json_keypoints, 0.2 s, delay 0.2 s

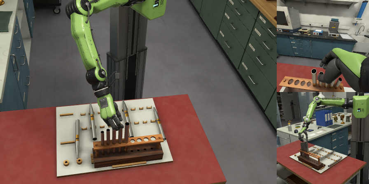R 518 -539 1179, 30 37 -88, 77 -63 0, 26, tips 15 26 125, 23 67 126, 6 67 126, -10 40 66. Base. Camera 1192 -1070 2167, -54 49 -68, 63 77 6
{"arm": {"points": [481.9, -582.5, 1284.5, 500.4, -524.0, 1178.8, 536.1, -553.2, 1179.0], "thumb": [14.8, 26.1, 124.5], "index": [23.3, 67.4, 125.8], "middle": [6.0, 67.2, 125.6], "ring": [-9.7, 40.2, 65.7]}, "base": [0.0, 0.0, 0.000]}

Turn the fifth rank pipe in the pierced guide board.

{"arm": {"points": [481.0, -581.8, 1282.3, 499.8, -523.2, 1176.6, 535.7, -553.1, 1176.7], "thumb": [15.0, 25.7, 124.5], "index": [23.3, 67.3, 125.8], "middle": [6.8, 67.3, 125.6], "ring": [-9.6, 40.1, 65.5]}}
